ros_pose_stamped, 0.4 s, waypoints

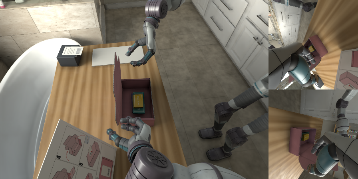R 737 -183 175, 83 20 -52, -32 93 -16, 42, tips 22 27 153, 30 89 155, 6 89 154. L 832 172 185, 67 -61 -43, 74 50 44, 42, tips 21 -27 153, 30 -89 154, 6 -89 155. Base. Camera 798 406 723, -7 -59 -81, -99 14 -2
right_pose: {position: {x: 0.7367, y: -0.1825, z: 0.1753}, orientation: {x: -0.184, y: 0.851, z: 0.010, w: 0.492}}
right_gripper: {position: 0.0423}
right_thumb: {thumb_x: 0.0216, thumb_y: 0.0266, thumb_z: 0.1531}
right_index: {index_x: 0.0299, index_y: 0.0893, index_z: 0.1547}
right_middle: {middle_x: 0.0057, middle_y: 0.0894, middle_z: 0.1542}
left_pose: {position: {x: 0.8316, y: 0.1717, z: 0.1851}, orientation: {x: 0.494, y: 0.685, z: -0.062, w: 0.532}}
left_gripper: {position: 0.0420}
left_thumb: {thumb_x: 0.0214, thumb_y: -0.0269, thumb_z: 0.1532}
left_index: {index_x: 0.0302, index_y: -0.0894, index_z: 0.1544}
left_middle: {middle_x: 0.0059, middle_y: -0.0893, middle_z: 0.1547}
base: {forward: 0.0000, left: 0.0000, turn_left: 0.000}

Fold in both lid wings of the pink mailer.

right_pose: {position: {x: 0.7764, y: -0.2141, z: 0.1854}, orientation: {x: -0.405, y: 0.743, z: 0.009, w: 0.533}}
right_gripper: {position: 0.0424}
right_thumb: {thumb_x: 0.0217, thumb_y: 0.0264, thumb_z: 0.1531}
right_index: {index_x: 0.0300, index_y: 0.0895, index_z: 0.1547}
right_middle: {middle_x: 0.0057, middle_y: 0.0894, middle_z: 0.1540}
left_pose: {position: {x: 0.8311, y: 0.1719, z: 0.1864}, orientation: {x: 0.494, y: 0.685, z: -0.061, w: 0.532}}
left_thumb: {thumb_x: 0.0213, thumb_y: -0.0268, thumb_z: 0.1532}
left_index: {index_x: 0.0302, index_y: -0.0895, index_z: 0.1544}
left_middle: {middle_x: 0.0059, middle_y: -0.0894, middle_z: 0.1547}
base: {forward: -0.0001, left: 0.0001, turn_left: 0.000}
